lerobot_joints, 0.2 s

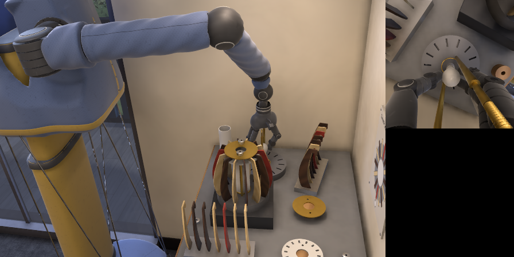R joints 96 -2 -131 84 -50 9 -22, 747 131 113, 0 0 -100, -94 -34 0, 31, tips 0 -27 176, 15 27 178, -15 26 178. Torso joints 900. Base. Camera 760 -1311 1071, -18 84 -51, 98 16 -10
{"j1.pos": 95.9, "j2.pos": -2.0, "j3.pos": -130.8, "j4.pos": 84.4, "j5.pos": -49.8, "j6.pos": 9.4, "j7.pos": -22.5, "grip.pos": 20, "thumb_x.pos": 0.0, "thumb_y.pos": -26.8, "thumb_z.pos": 176.1, "index_x.pos": 15.2, "index_y.pos": 27.1, "index_z.pos": 177.8, "middle_x.pos": -15.2, "middle_y.pos": 25.8, "middle_z.pos": 177.8, "t1.pos": 899.8, "forward.pos": 0.0, "left.pos": 0.0, "turn_left.pos": 0.0}

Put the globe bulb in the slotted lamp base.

{"j1.pos": 94.2, "j2.pos": -0.6, "j3.pos": -127.8, "j4.pos": 83.9, "j5.pos": -52.9, "j6.pos": 7.8, "j7.pos": -17.8, "grip.pos": 21, "thumb_x.pos": 0.0, "thumb_y.pos": -26.5, "thumb_z.pos": 176.0, "index_x.pos": 15.2, "index_y.pos": 26.2, "index_z.pos": 177.7, "middle_x.pos": -15.2, "middle_y.pos": 25.5, "middle_z.pos": 177.8, "t1.pos": 899.6, "forward.pos": -0.2, "left.pos": 0.3, "turn_left.pos": 0.0}
